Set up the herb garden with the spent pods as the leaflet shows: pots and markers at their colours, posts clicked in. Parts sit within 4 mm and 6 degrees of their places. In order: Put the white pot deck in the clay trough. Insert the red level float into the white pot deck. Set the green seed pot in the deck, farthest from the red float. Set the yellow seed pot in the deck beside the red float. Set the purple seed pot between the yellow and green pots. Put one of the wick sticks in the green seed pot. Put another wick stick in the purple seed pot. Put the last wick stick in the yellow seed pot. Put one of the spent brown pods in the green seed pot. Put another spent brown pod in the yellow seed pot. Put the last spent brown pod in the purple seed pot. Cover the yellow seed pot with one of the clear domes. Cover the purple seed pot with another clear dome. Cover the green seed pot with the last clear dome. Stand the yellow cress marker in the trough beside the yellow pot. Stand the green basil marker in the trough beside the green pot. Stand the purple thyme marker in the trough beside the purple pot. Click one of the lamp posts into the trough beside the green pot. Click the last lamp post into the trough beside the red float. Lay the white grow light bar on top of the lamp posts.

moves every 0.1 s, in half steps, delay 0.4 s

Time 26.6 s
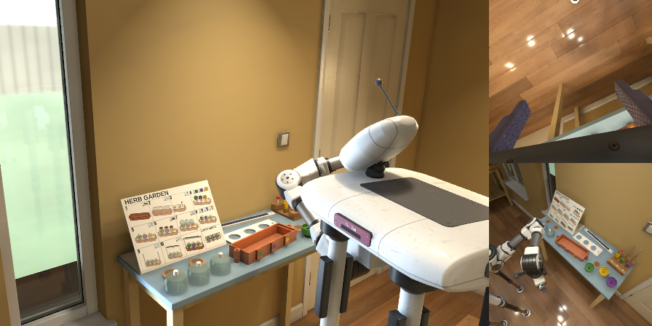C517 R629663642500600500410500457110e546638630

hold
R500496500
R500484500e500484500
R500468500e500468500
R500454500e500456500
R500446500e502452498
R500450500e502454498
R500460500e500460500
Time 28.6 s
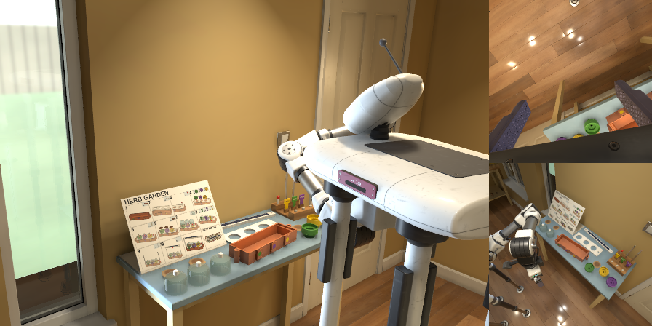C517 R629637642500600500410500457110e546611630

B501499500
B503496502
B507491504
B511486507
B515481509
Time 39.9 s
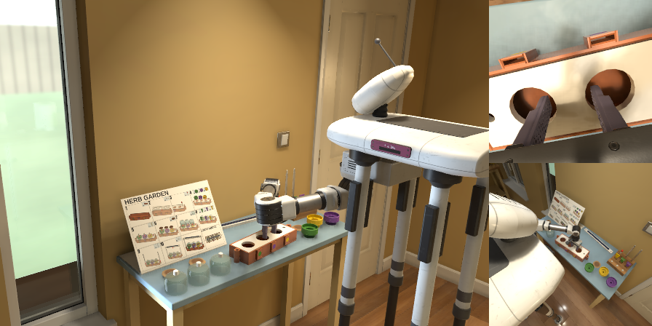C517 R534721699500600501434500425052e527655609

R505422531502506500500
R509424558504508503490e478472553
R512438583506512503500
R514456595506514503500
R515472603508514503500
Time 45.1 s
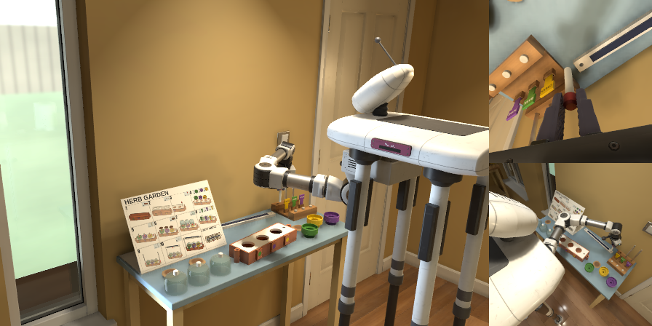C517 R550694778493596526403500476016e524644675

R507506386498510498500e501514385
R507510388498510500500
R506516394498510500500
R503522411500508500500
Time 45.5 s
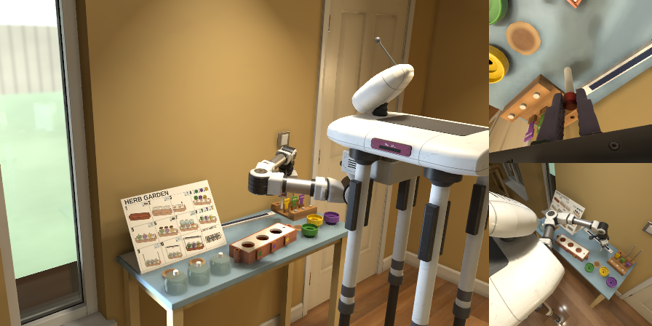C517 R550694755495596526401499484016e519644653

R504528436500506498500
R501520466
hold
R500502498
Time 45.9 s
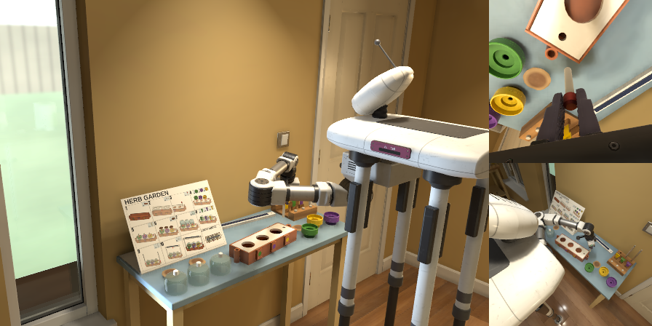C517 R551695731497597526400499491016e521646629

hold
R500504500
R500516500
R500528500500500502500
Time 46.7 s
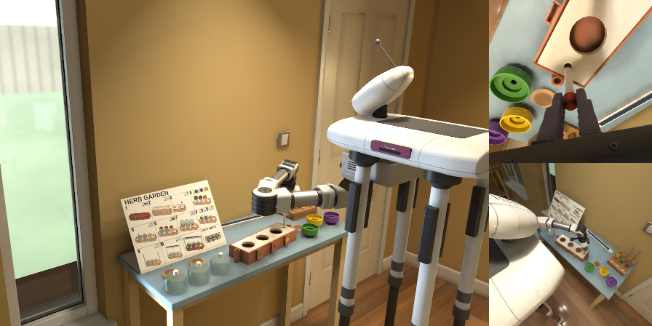C517 R552701720499597526400500494016e523650619

R500536500
R500534500
R500520500
R500508500
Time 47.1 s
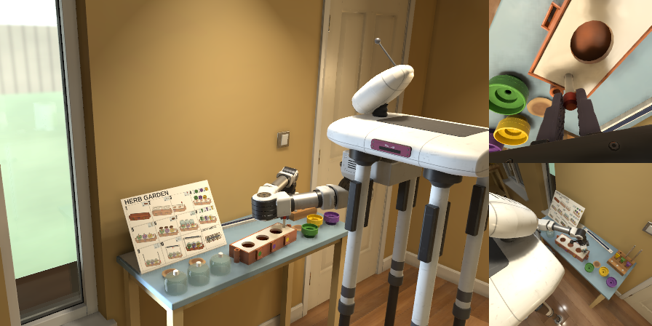C517 R552709720498597526400500494016e523655619

hold
hold
R500500500500500500516
hold
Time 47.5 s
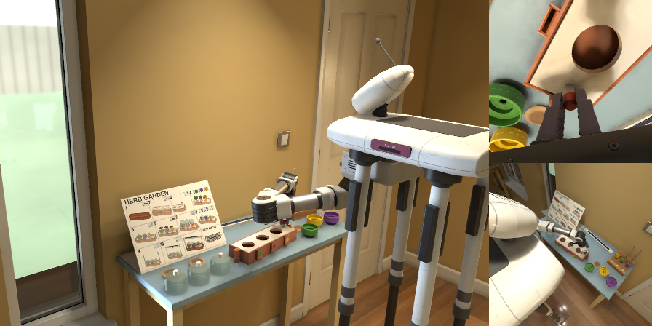C517 R552715720498596526400500494016e524658619

hold
hold
hold
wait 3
R502474500500500500524
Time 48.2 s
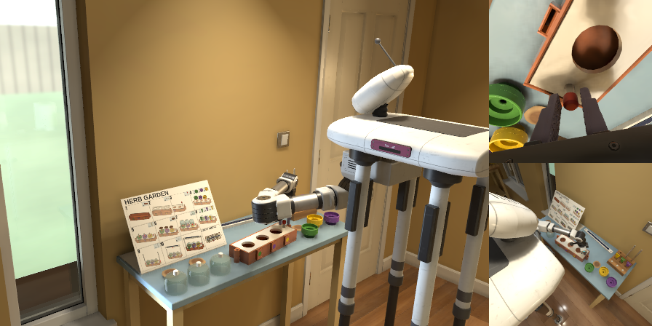C517 R552715719498596526400500494032e524658619

R512448504498498498540
R543450512490490497540
R574470521482482495540
R593490526477478494540e476482630
R595504526477478494529
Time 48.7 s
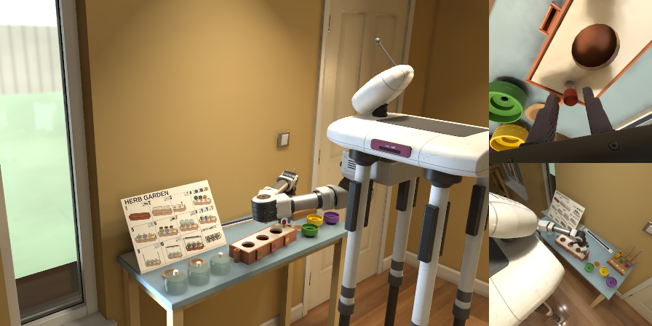C517 R552713719498596526400500494032e524657619

R591524524479478495500
R582540520480480497500
R556550515486486498500
R529550508492494497500
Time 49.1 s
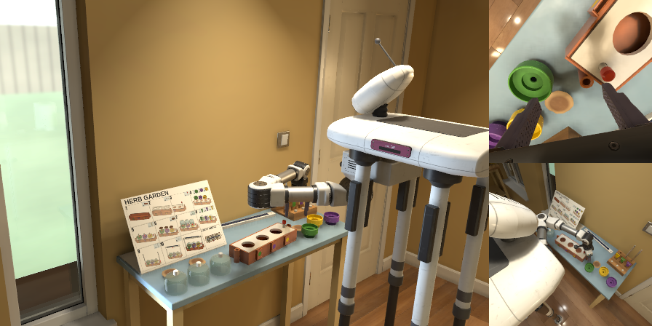C517 R568706723499599513402501481087e520650636

R510532501
R502512500500500500500
hold
hold
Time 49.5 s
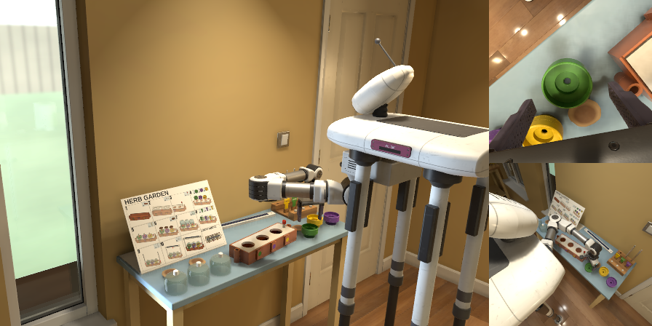C517 R581713727499600501405500470094e520652660

R500528500
R500554500500500500490
R500548500
R498524500
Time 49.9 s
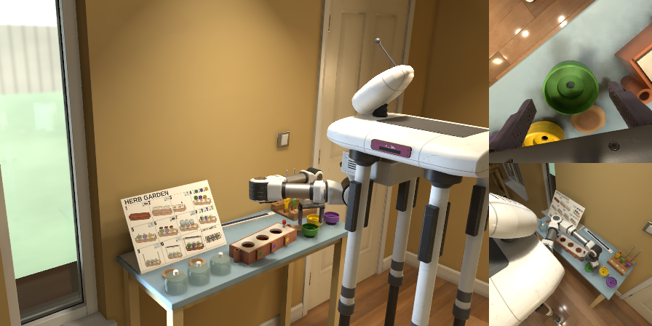C517 R583717727500600500405500469094e521654662

hold
R500502500
hold
R500500500500500500460
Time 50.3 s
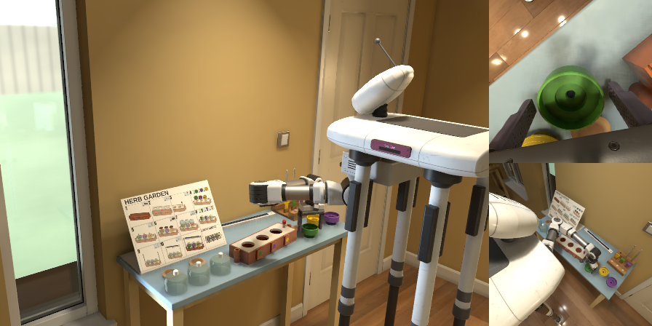C517 R582725727500600500405500469089e521657662

R500500500500500500460
R500500500500500500490
R500500500500500500490
R500500500500500500490
hold
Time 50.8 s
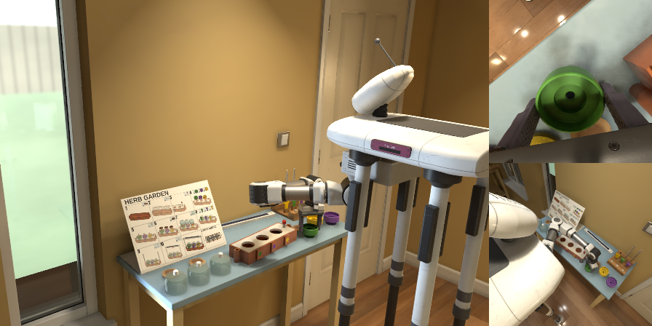C517 R582726727500600500405500469077e521658662

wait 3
R498470498e497490493
R491440493500498500500e494478483
R473422480500496500500
R455424465500494500500
R437438450500492500500
R428454443500490500500
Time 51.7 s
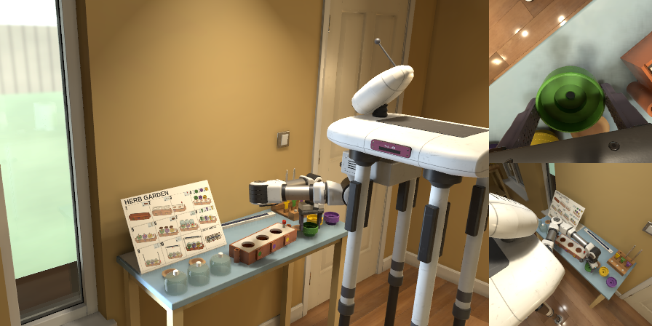C517 R582722727500600500405500469077e521657661

R420468437498488500500
R419478435498488500500
R419486435500488500500e523502388
R417490435500488500500
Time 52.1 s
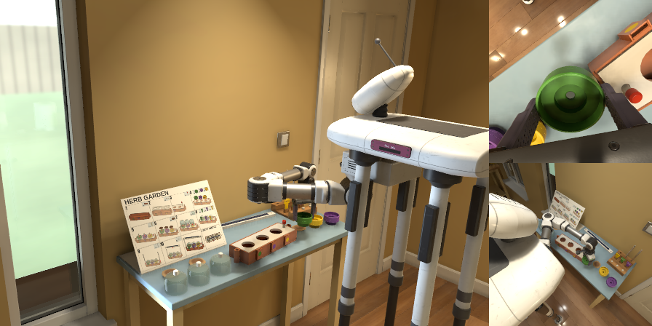C517 R574709720500600501406500465077e519649648

R417494435500488502500
R417498435500488502500
R417502435500488500500
R417502435498488500500
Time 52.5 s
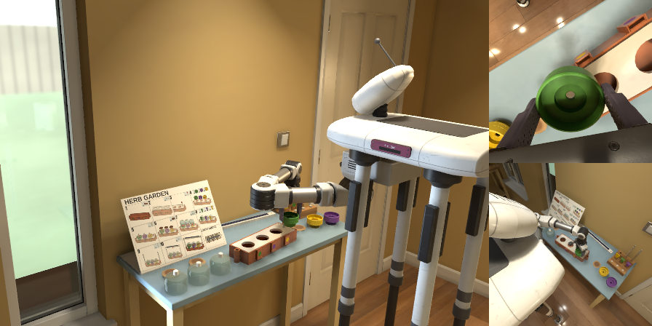C517 R555704706501600501410501456077e522647624

R417504435498488500500
R417506435500488502500
R417510435500488502500e534510450
R420514437500488500500e530516462
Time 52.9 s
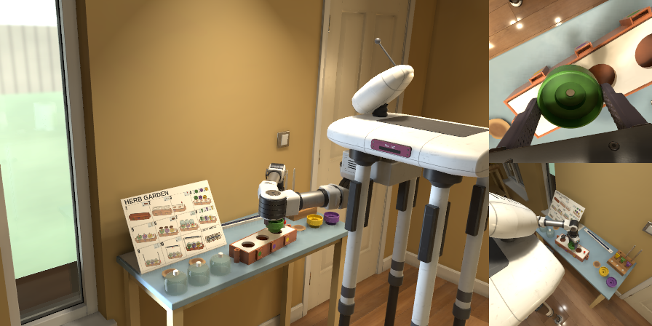C517 R539703694500600501414501449077e529647604

R437522448500492500500
R455526463500494500500
R476518482
R493506495
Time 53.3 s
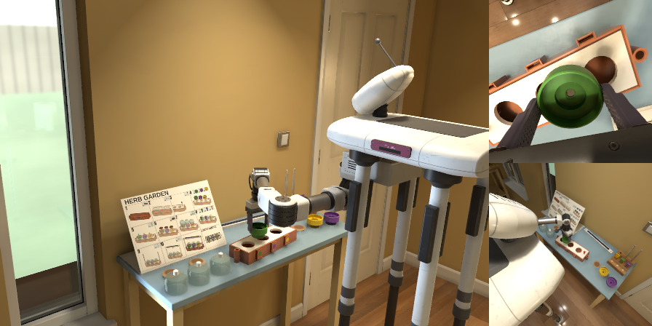C517 R519705679500600500419500441077e537648592

hold
hold
R500512502500500502500
R500526502
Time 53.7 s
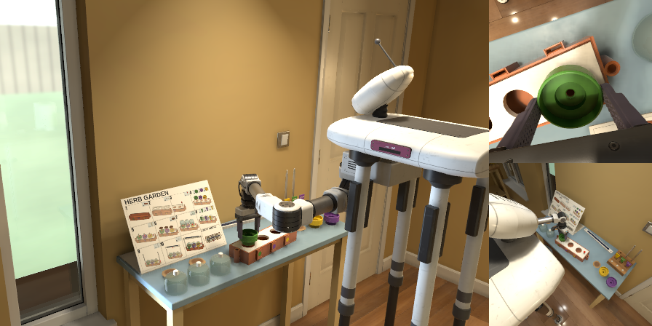C517 R511709673500600501421501438077e540651588

R500532500
R500528500
R500518500
hold
hold
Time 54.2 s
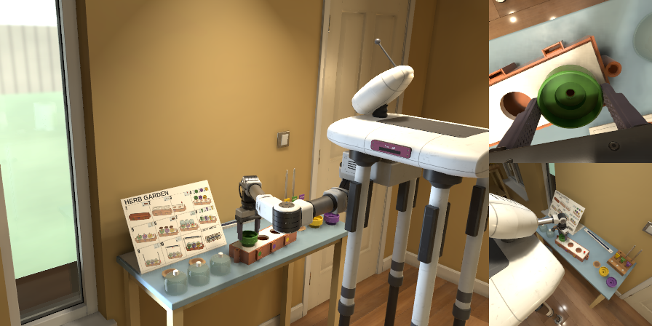C517 R511712673499600500421500438077e540652588

R500500500500500500511
hold
hold
hold
hold
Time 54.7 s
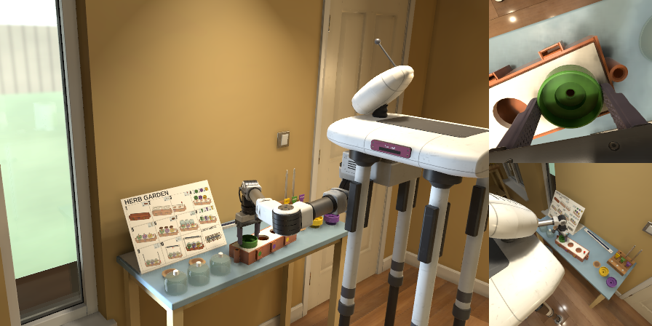C517 R511716673499600501421500438077e540654588

hold
R502470500
R505440505500498500504
R524430526500494500500
R549440552500488500505
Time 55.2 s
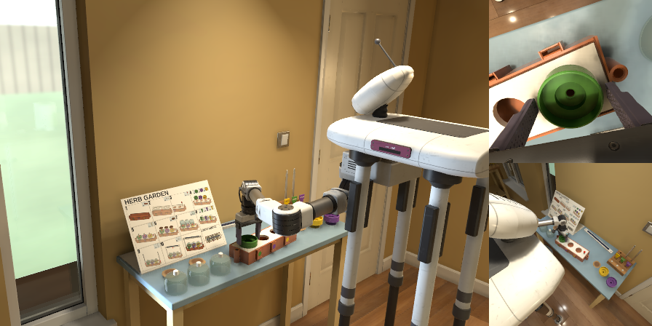C517 R511716673499600501421500438088e540654588

R564460570500484500500
R572478575500482500506e459492559
R573492578500482500500e458498566
R575500580500482498500
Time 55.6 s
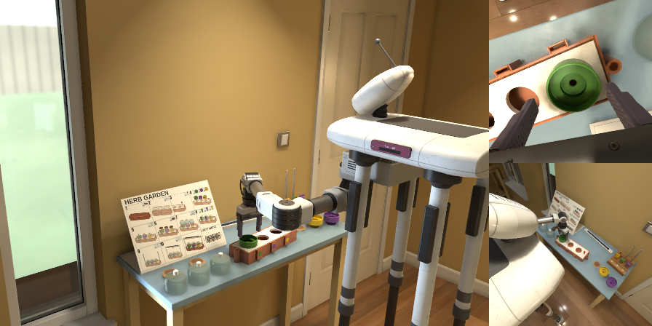C517 R513706675499600501423500437088e539649588

R575506580500482498500
R575504580500482500500
R575510578500482500500
R575512578502480498500
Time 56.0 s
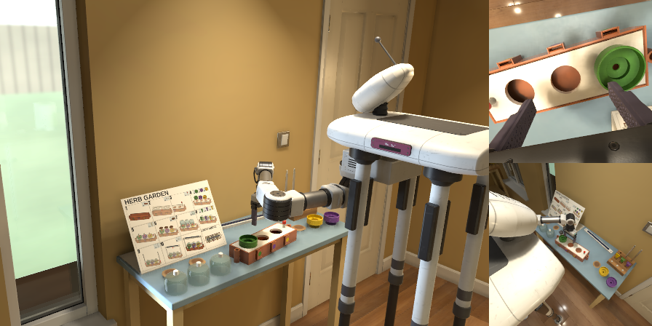C517 R527700690499600500431499427094e531645600

R575514578502480498500e474508603
R575516578500482500500e478510608
R573516580500482500500e485510613
R573518580500482500500
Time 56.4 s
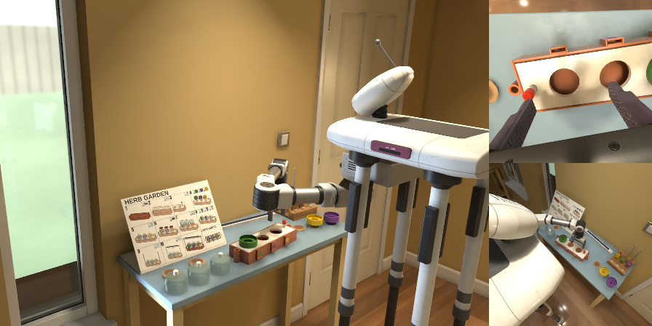C517 R544702706499600500441499419094e523644619

R573518578502482498500
R575518578502482498500
R573520578500482500500
R573522578500482500500
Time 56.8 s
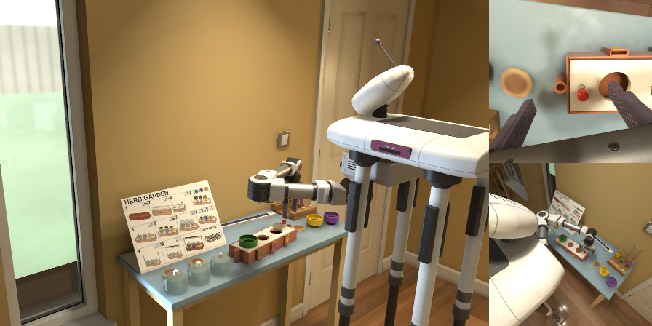C517 R559705722499600500453499412094e519646642

R574524576502482500500
R570528571502482500500e536522596
R556532559500486500500e533530576
R540532542500490498500e526524553
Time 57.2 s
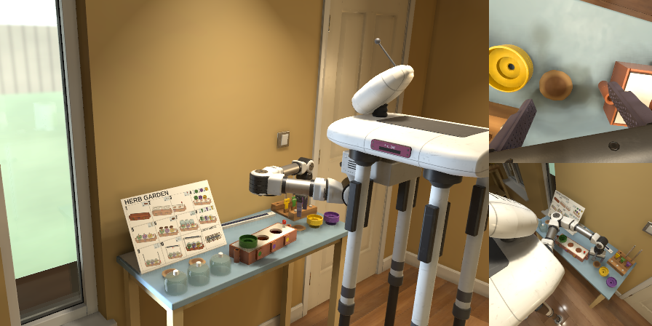C517 R575709739500600500466499406094e521647667

R521520523
R507508507502498500500
hold
hold
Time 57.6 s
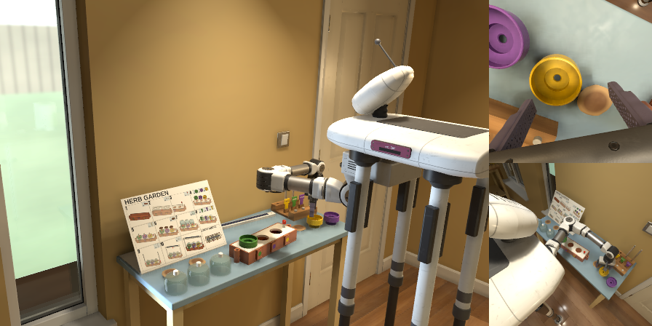C517 R589715753500600499477499403094e529651687

R498530500
R498556500500500500490
R500550500
R502524500
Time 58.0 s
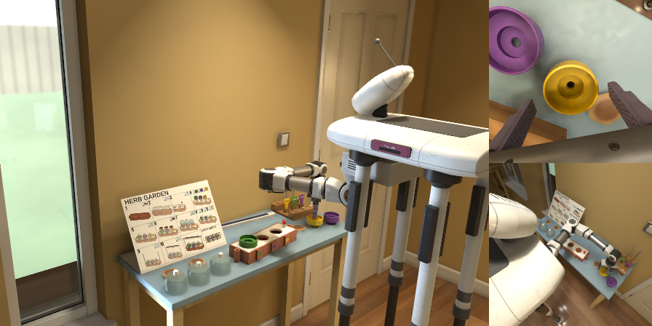C517 R592717756500600500480500402094e531653690

hold
hold
R498500500500500500460
R498500500500500500460
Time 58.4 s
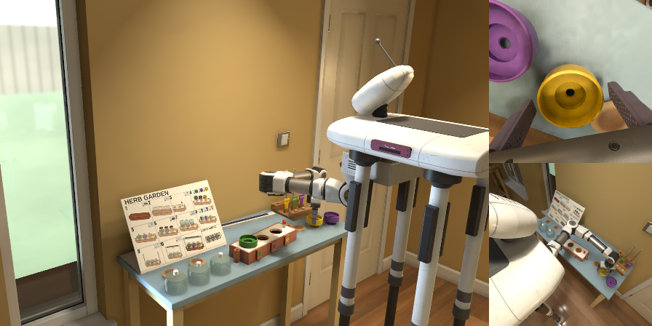C517 R592724756500600500480500402094e531656690

R500500500500500500490
R500500500500500500490
R500500500500500500490
hold
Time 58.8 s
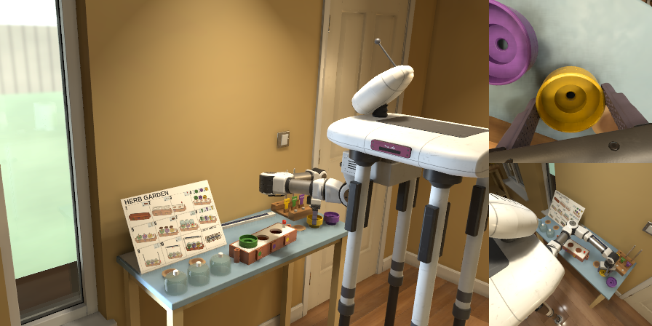C517 R592726756500600500480500402077e531657690

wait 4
R490474488
R475446476
R454434457
R440440440
R432446431e464474404
R428448428e469480398
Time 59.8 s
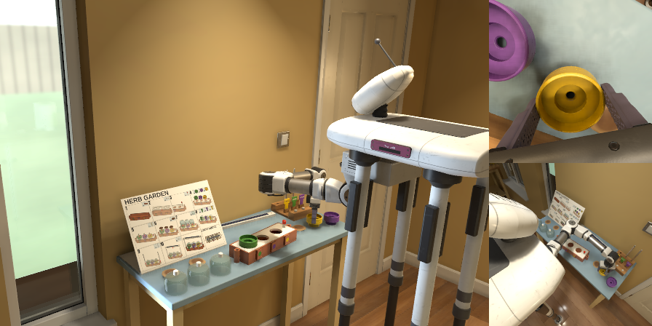C517 R591724755500600500480500402077e530656689

R428450428
R426452428
R426458426
R424462426500500500500
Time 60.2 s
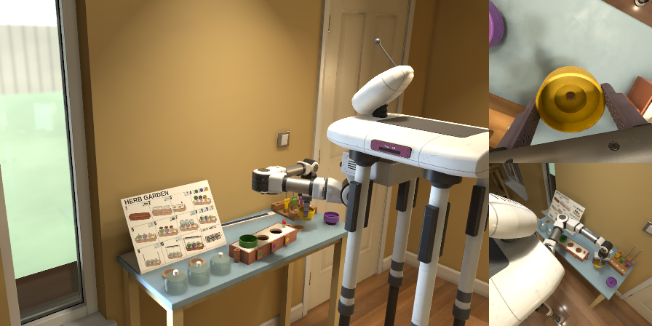C517 R578710742500600501480501402077e523649673

R423470424
R423482424
R426510428
R435538436
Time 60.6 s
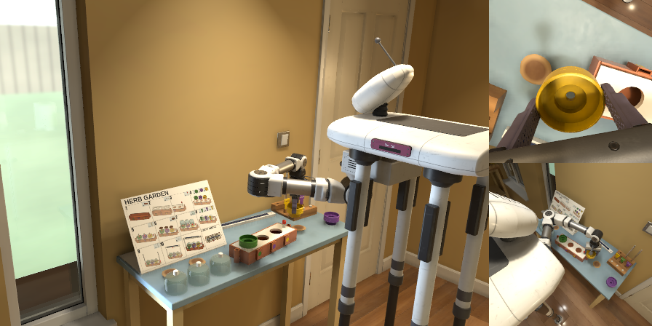C517 R564702729500600500480500402077e519644651

R456556457e512538445
R479558479
R493538495
hold
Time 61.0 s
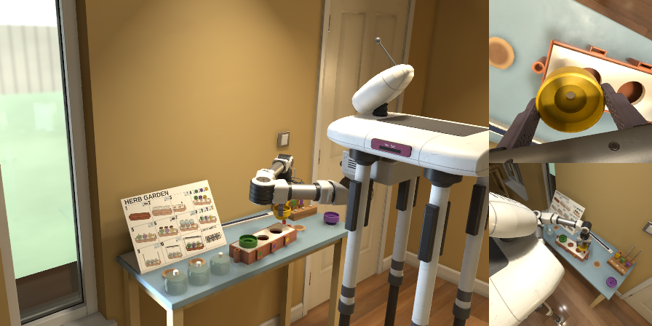C517 R546700712500600501480501402077e521643627

R500500500
hold
R500502500
R502510500
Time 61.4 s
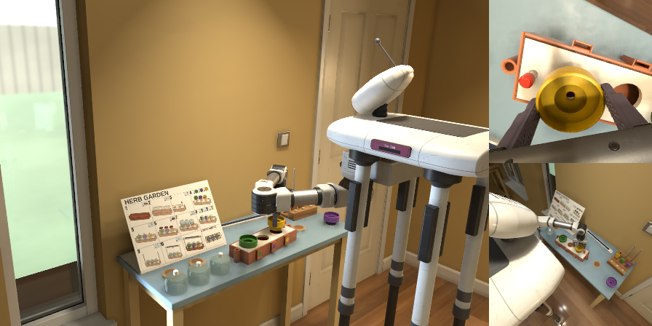C517 R542709708500600501480501402077e523650619

R502520500
R502526500
R500526500
R500526500
R500524500
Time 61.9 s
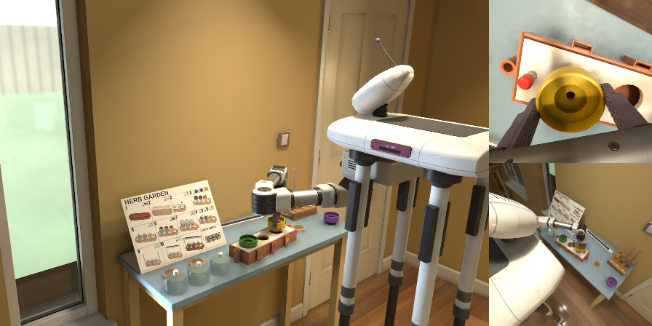C517 R542710708500600501480501402077e523650619

R500514500
R500504500
hold
hold
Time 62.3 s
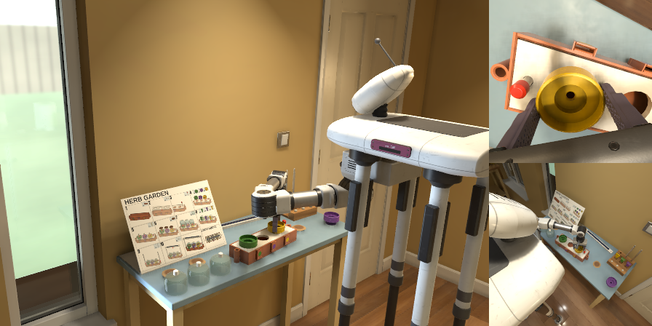C517 R542716708500600501480501402077e523653620

R500500500500500500511
hold
hold
hold
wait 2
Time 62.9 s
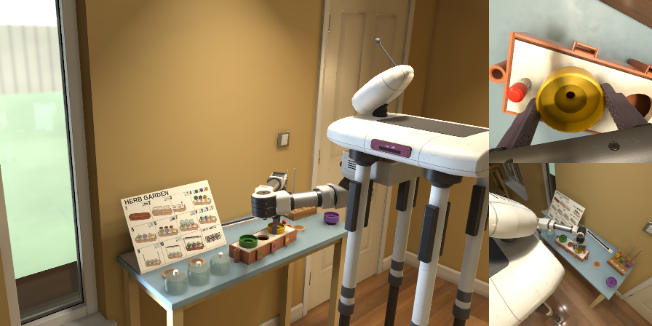C517 R542717708500600501480501402077e523653620

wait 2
R502472502
R507444507500500500504
R532438527
R559454549500500500505
R575472564
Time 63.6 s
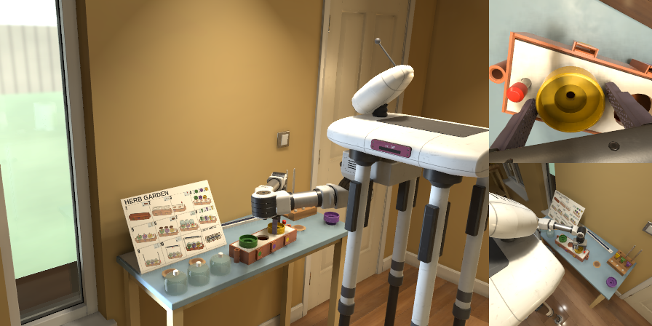C517 R542717708500600501480501402088e523653620

R581488567e484500605
R583498567
R583502569
R581506569
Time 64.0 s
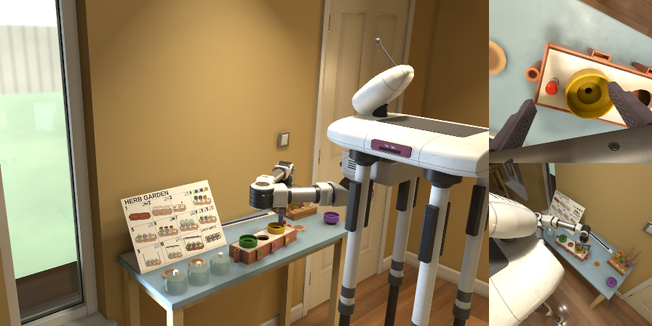C517 R550706715500600501480500402093e521648627

R583508569
R583510569
R581512567
R581514567
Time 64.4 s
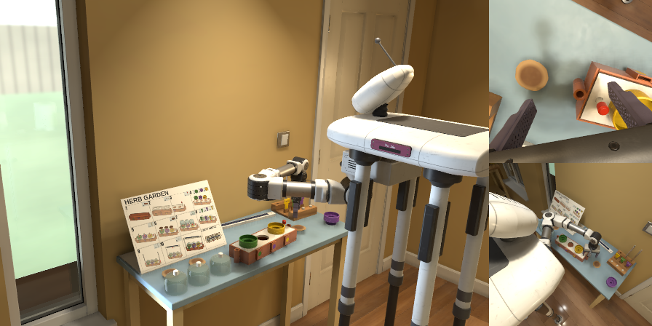C517 R566705727500600500480500402093e519647650

R581514567e541516603
R583514569
R581516567
R579522567
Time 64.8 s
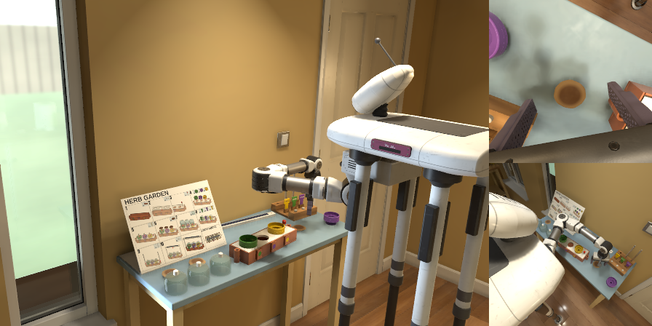C517 R585707743500600500480500402093e523647673

R575526564
R563530552
R543532535
R522522517
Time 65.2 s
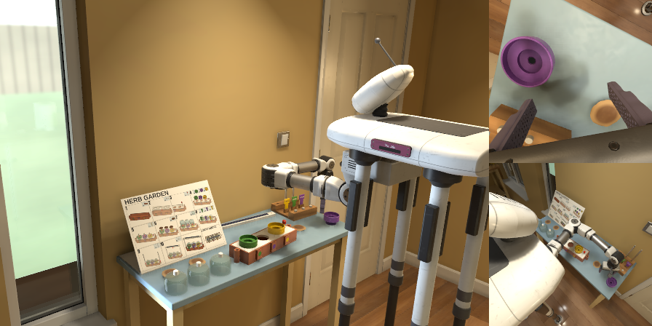C517 R600710755500600500480500402093e533650695

hold
hold
hold
hold
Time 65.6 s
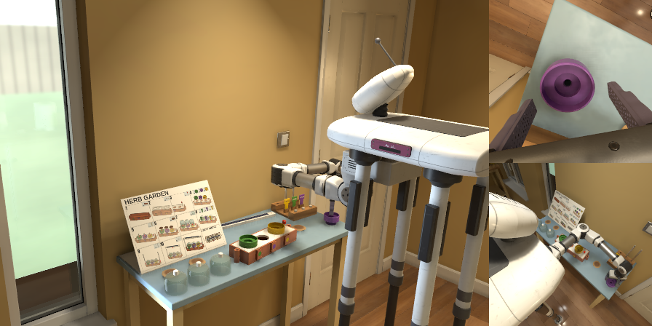C517 R614717766500600500480500402093e544653708

R500528502
R500554502500500500491
R500550500
R500524500
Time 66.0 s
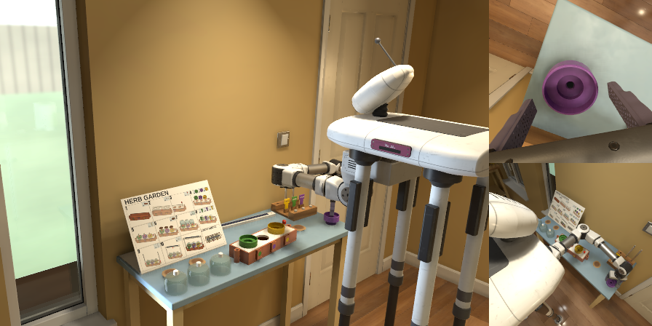C517 R614717766500600501480501402093e545653709

R500506500
hold
R500500500500500500460
R500500500500500500460
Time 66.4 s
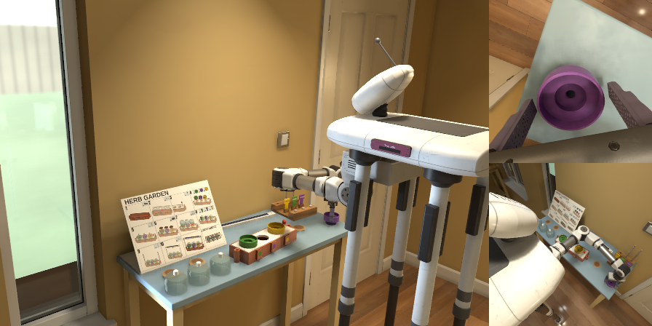C517 R614725767500600501480501402093e545657709

R500500500500500500490
R500500500500500500490
R500500500500500500490
hold
